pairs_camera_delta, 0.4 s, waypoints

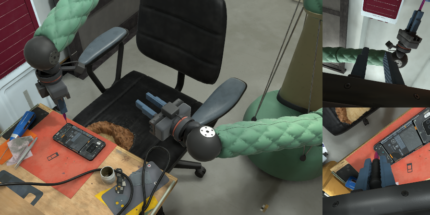R -307 -1 981, 1 67 74, 57 60 -56, 15. L -45 -18 877, -72 -51 47, -70 54 -48, 28. Camera 817, -1 -67 -74

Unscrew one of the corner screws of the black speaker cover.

R: position x=+0 y=+1 z=+0 rotation rx=+0.6 ry=+34.2 rz=+37.4 grip=-15 | L: position x=+0 y=+1 z=+0 rotation rx=+0.1 ry=+0.0 rz=+0.0
